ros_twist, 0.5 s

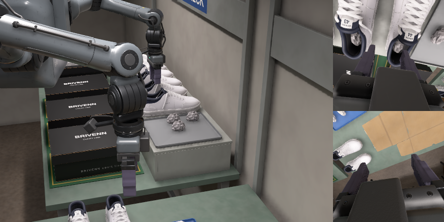R 331 -489 435, 0 0 -100, 0 -100 0, 94. L 394 564 292, 0 0 -100, 31 -95 0, 56. Base. Camera 391 -1358 1004, 3 91 -42, 100 -3 0

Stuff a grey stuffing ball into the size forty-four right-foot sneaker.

right_twist: {linear: {x: 0.000, y: 0.000, z: 0.000}, angular: {x: 0.00, y: 0.00, z: 0.00}}
right_gripper: {position: 0.094}
left_twist: {linear: {x: 0.090, y: -0.216, z: 0.000}, angular: {x: 0.00, y: 0.00, z: 0.13}}
left_gripper: {position: 0.056}
cmd_vel: {linear: {x: 0.000, y: 0.000}, angular: {z: 0.000}}
